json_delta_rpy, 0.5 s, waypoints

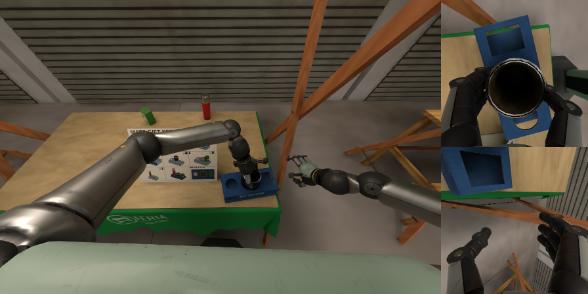R 483 -339 144, 62 9 -78, 77 13 63, 84, tips 0 -52 145, 23 50 146, 0 50 147, -23 50 147. L 466 -140 99, -5 -36 -93, -99 13 0, 78, tips 0 50 145, 23 -36 147, 0 -46 147, -23 -43 147. Base. Head 2 52. Camera 130 0 759, 61 2 -79, 3 -100 0

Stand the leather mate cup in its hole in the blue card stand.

{"right": {"position": {"x": -0.1, "y": -0.4, "z": -0.1}, "thumb": {"thumb_x": 0.0, "thumb_y": -0.4, "thumb_z": 0.0}, "index": {"index_x": 0.0, "index_y": 0.4, "index_z": 0.0}, "middle": {"middle_x": 0.0, "middle_y": 0.4, "middle_z": 0.0}, "ring": {"ring_x": 0.0, "ring_y": 0.4, "ring_z": 0.0}}, "left": {"position": {"x": 0.4, "y": 0.3, "z": -17.8}, "grip": 0.50, "thumb": {"thumb_x": 0.0, "thumb_y": -25.4, "thumb_z": -2.9}, "index": {"index_x": 0.0, "index_y": 13.5, "index_z": -2.8}, "middle": {"middle_x": 0.0, "middle_y": 14.0, "middle_z": -1.0}, "ring": {"ring_x": 0.0, "ring_y": 13.6, "ring_z": -1.0}}}
